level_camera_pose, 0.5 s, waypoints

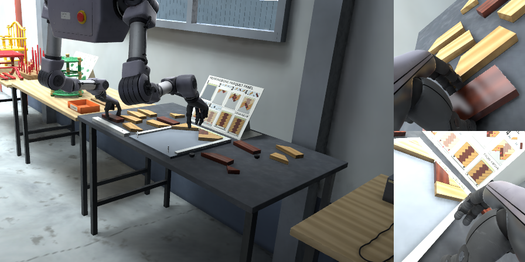R 22 468 1565, 0 100 0, 53 0 85, 56, tips 15 11 124, 24 82 125, 5 82 125, -11 40 66, -27 38 59. L -435 589 2003, 5 100 5, -68 7 -73, 44, tips 15 -17 124, 23 -77 125, 5 -77 125, -11 -40 61, -27 -38 56. Base. Camera 613, 2 30 95, 100 -7 0
R505617641500600500553500585056t500500500i500500500m500500500r500500500l500500500 L391647751505600505432507427044t500500500i500500500m500500500r500500500l500500500 B500500500

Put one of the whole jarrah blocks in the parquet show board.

Rm500499500 L389636742505600505426507433030t501481496i499510498m500510498r500499496l500499497
